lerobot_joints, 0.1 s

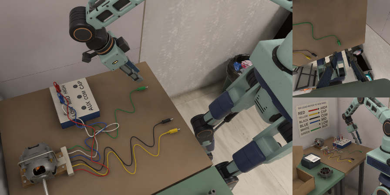R joints 15 64 2 67 -14 82 -12, 478 -170 96, -57 -7 -82, 8 -100 3, 30. Torso joints 406. Base. Camera 641 377 705, -22 -57 -79, -96 25 10
{"j1.pos": 15.2, "j2.pos": 63.7, "j3.pos": 2.4, "j4.pos": 67.3, "j5.pos": -13.9, "j6.pos": 82.4, "j7.pos": -11.8, "grip.pos": 22, "t1.pos": 406.4, "forward.pos": 0.0, "left.pos": 0.0, "turn_left.pos": 0.0}

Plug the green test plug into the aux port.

{"j1.pos": 14.2, "j2.pos": 71.5, "j3.pos": 1.7, "j4.pos": 59.0, "j5.pos": -14.9, "j6.pos": 90.1, "j7.pos": -13.6, "grip.pos": 22, "t1.pos": 406.4, "forward.pos": 0.0, "left.pos": 0.0, "turn_left.pos": 0.0}
